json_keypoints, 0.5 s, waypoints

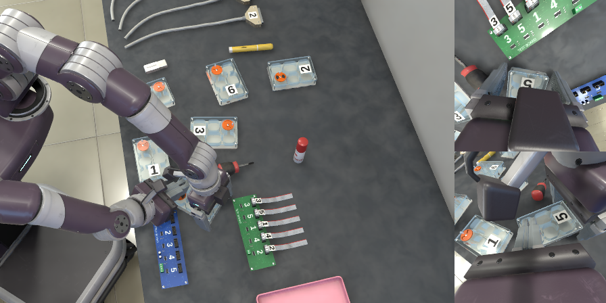R 452 225 846, 22 81 -54, 97 -26 0, 4. L 544 228 825, 18 0 -98, 0 -100 0, 92. Camera 783 -156 2027, -22 39 -89, 87 49 1
{"right": {"points": [425.6, 128.1, 911.6, 440.4, 228.5, 846.4, 463.1, 222.4, 846.4]}, "left": {"points": [522.2, 228.5, 942.5, 544.2, 172.4, 824.6, 544.5, 284.4, 824.5]}}

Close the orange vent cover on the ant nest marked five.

{"right": {"points": [418.2, 125.0, 911.5, 431.8, 225.7, 846.3, 456.9, 219.0, 846.3]}, "left": {"points": [522.3, 228.9, 943.2, 544.2, 183.9, 825.3, 544.4, 273.4, 825.1]}}
